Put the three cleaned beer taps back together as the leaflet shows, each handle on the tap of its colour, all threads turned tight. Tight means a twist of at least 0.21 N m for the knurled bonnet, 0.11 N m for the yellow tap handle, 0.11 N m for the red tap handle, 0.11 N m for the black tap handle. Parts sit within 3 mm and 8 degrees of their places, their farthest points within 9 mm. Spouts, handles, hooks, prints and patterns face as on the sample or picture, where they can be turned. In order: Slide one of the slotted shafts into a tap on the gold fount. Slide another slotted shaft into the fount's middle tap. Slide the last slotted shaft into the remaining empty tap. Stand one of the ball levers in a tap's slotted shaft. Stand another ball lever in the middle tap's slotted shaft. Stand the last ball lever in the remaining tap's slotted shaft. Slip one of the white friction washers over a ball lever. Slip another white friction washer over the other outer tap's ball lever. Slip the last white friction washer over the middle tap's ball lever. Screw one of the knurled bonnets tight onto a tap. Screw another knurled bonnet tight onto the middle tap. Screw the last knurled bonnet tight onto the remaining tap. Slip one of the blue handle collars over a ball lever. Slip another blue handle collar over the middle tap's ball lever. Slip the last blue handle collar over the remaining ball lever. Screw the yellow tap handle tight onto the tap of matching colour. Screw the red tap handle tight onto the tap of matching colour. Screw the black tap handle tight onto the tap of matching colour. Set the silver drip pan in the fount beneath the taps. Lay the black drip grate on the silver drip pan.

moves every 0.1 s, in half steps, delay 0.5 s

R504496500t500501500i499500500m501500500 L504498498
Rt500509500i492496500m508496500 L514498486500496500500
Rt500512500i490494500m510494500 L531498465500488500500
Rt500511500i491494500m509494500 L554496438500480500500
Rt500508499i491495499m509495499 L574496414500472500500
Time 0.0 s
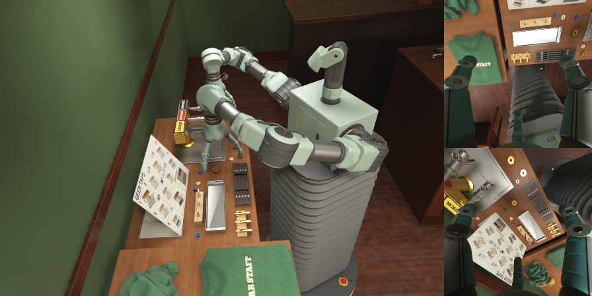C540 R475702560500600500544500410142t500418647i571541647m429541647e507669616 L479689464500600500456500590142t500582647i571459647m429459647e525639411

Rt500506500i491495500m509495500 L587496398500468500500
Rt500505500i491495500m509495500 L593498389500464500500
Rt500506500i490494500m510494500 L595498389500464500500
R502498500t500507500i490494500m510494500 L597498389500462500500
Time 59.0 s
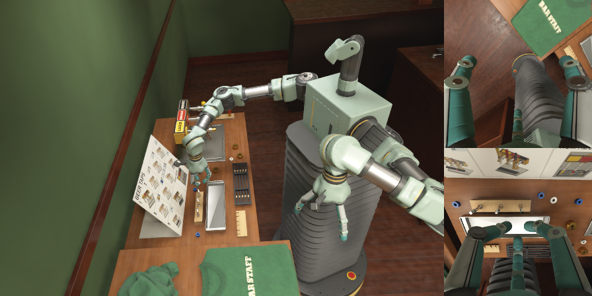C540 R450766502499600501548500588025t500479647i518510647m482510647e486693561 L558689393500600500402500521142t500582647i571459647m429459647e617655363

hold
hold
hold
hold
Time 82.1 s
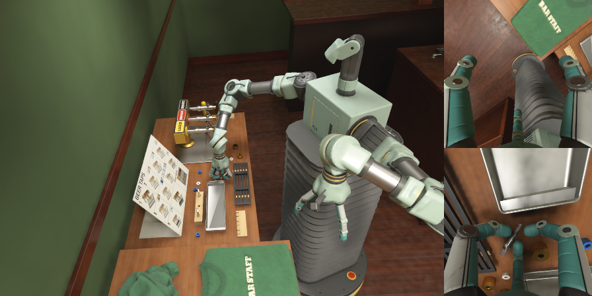C540 R473801543500600500422499563024t500480632i517510632m483510633e499702597 L558688393500600500402500521142t500582647i571459647m429459647e617655363

Rt500503501i496498501m504498501
Rt500503501i496498501m504498501
Rt500503501
Rt500498500i496497500m499500500
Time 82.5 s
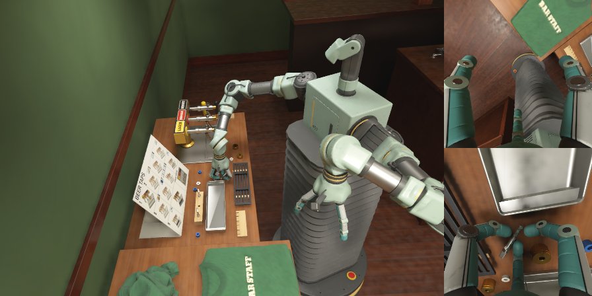C540 R473801543499600500422499563022t500481632i517509632m483510632e499703596 L559688393500600500402500521142t500582647i571459647m429459647e617655363

Ri495497500
hold
Ri496497500
Ri496497500
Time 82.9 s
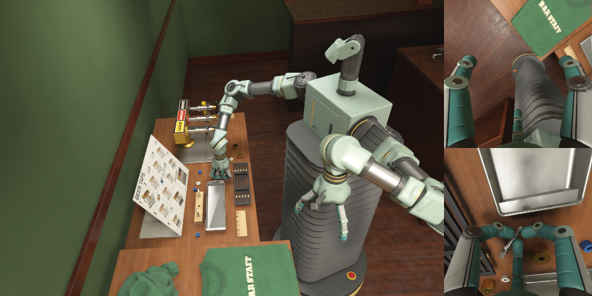C540 R473801543499600500422499563012t500486632i512507633m488507633e499703596 L559689393500600500402500521142t500582647i571459647m429459647e617655363

Rt500502500i498498499m503499499
R504502504t500505498i496497496m506497496
Rt500507496i494496493m509495494
Ri494495494
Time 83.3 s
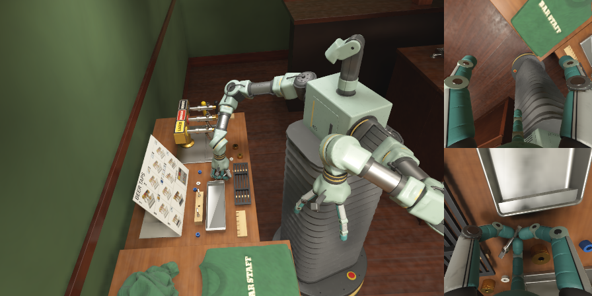C540 R473801543499600500422499563010t500484632i508505632m488507632e499703596 L559689393500600500402500521142t500582647i571459647m429459647e617655363

Rt500506497i494495495
Rm505497497
hold
hold
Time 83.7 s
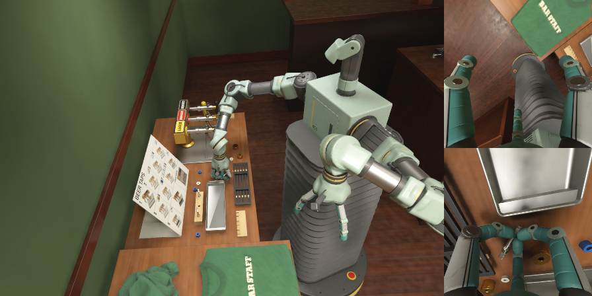C540 R473801543499600500422499563006t500485632i505504632m490506631e499703596 L559688393500600500402500521142t500582647i571459647m429459647e617655363

R502484502
R502468502
R502452502
R502446502t500503499i498497498m501498499
R502448502
R502456502
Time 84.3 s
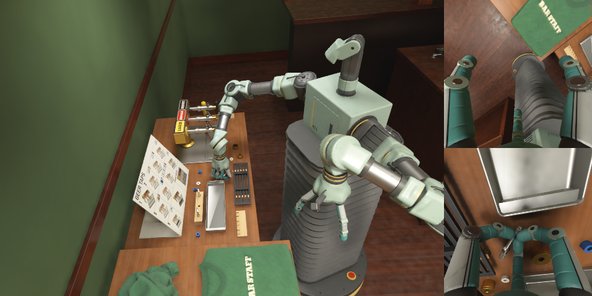C540 R473801543499600500422499563003t500486631i504504631m492505630e499703596 L559688393500600500402500521142t500582647i571459647m429459647e617655363

R502472500
hold
hold
Rt500503498m501499499
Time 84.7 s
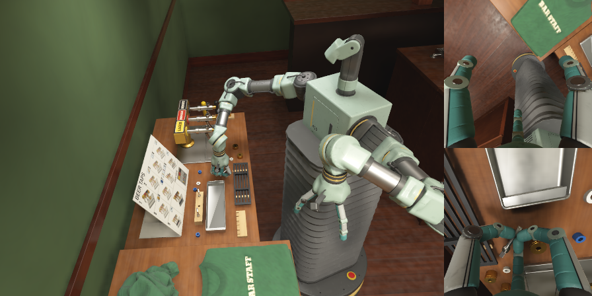C540 R473795543499600500422499563004t500486632i504504631m492505630e499700598 L558688393500600500402500521142t500582647i571459647m429459647e617655363

R502496502
hold
hold
R504494502500508500500
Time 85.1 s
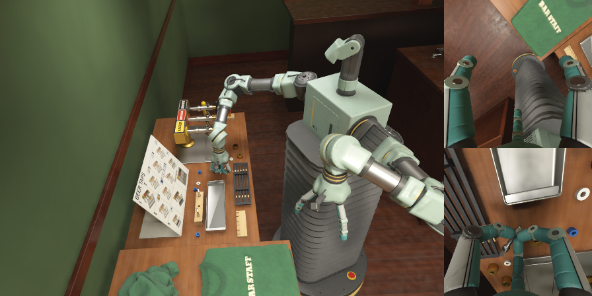C540 R473791543499600500422499563004t500486632i504504631m492505631e499697599 L559688393500600500402500521142t500582647i571459647m429459647e617655363

R508492504500520500500
R512488508500532500500
R514486512500540500500
R516484514500546500500
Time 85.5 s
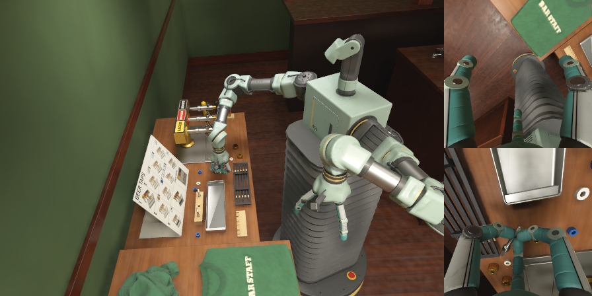C540 R473791543499600500422499563004t500486632i504504631m491506631e499697600 L559688393500600500402500521142t500582647i571459647m429459647e617655363

R516482514500550500500
R516482516500550500500
R514482516500550500500
R514482516498550500500
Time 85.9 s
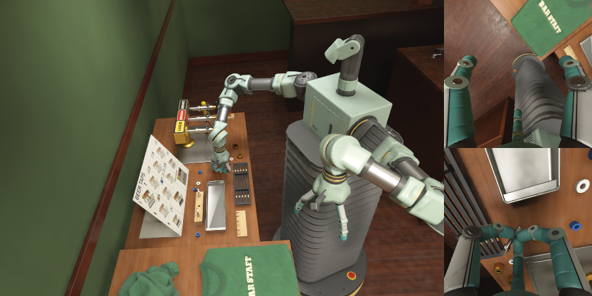C540 R474790544500600500430499571004t500486632i505504631m491506631e500697600 L558688393500600500402500521142t500582647i571459647m429459647e617655363

R514484518498550500500
R514484518500550500500
R514484518500550500500
R514482518500550500500
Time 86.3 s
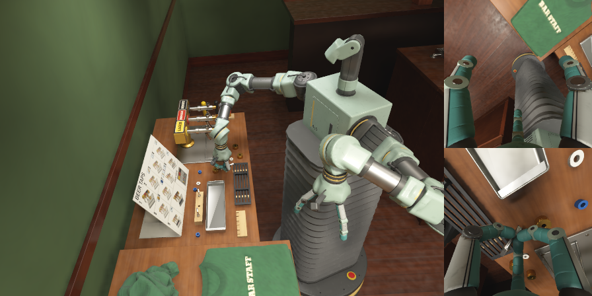C540 R477787547500600501455499589004t500486632i505504631m491506631e502696605 L559688393500600500402500521142t500582647i571459647m429459647e617655363

R514482516500550500500
R514484518500550500500
R514484518500550500500
R513484520500550500500
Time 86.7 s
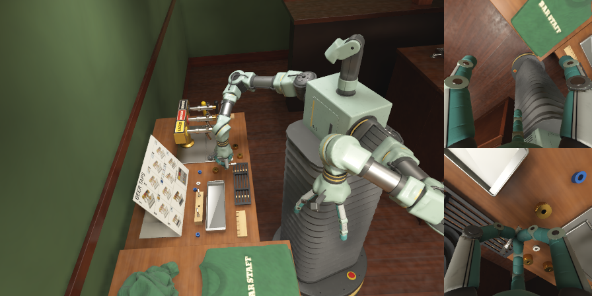C540 R479785549500600500478500598004t500486632i505504631m491506631e504696607 L559688393500600500402500521142t500582647i571459647m429459647e617655363

R513484520500550500500
R512484518500550500500e510488516
R512484518500550500500e512490518
R511484520500550500500
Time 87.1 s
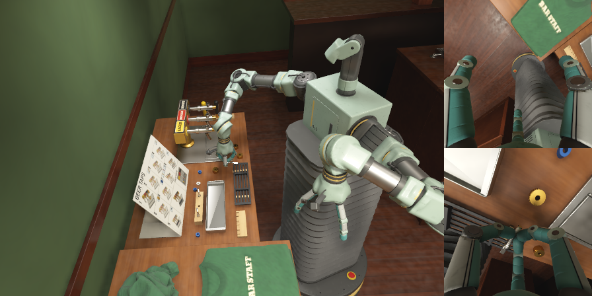C540 R481782552500600500506500600004t500486632i505504631m491506631e507696611 L559688393500600500402500521142t500582647i571459647m429459647e617655363

R513484520500550500500
R513484520500550500500
R511484520500550500500
R511484520500550500500
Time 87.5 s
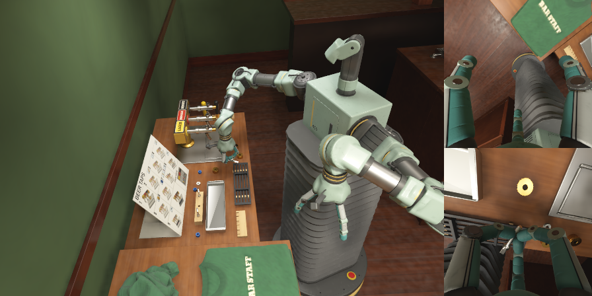C540 R483780555500600500534500594004t500486632i505504631m491506631e509695614 L559688393500600500402500521142t500582647i571459647m429459647e617655363

R511484520500550500500
R511484520498550502500
R511484520500550500500
R511484522500550500500
